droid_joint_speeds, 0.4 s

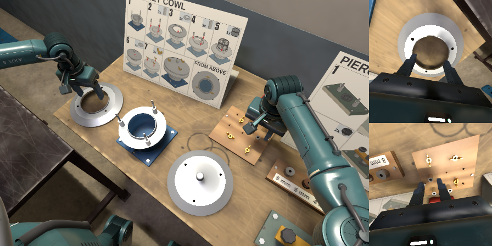R joints 99 40 -106 72 99 -81 45, 564 -283 68, 1 0 -100, 26 97 0, 32. L joints 111 47 -124 89 -75 73 -135, 509 296 63, 0 0 -100, -18 98 0, 68. Torso joints 370. Base. Camera 205 -221 690, 43 23 -87, 38 -92 -5

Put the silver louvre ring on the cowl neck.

[0.00, 0.00, 0.00, 0.00, 0.00, 0.00, 0.00, 0.70, -0.16, -0.01, -0.02, 0.00, -0.09, -0.15, 0.03, 0.38, 0.000, 0.000, 0.000, 0.000]
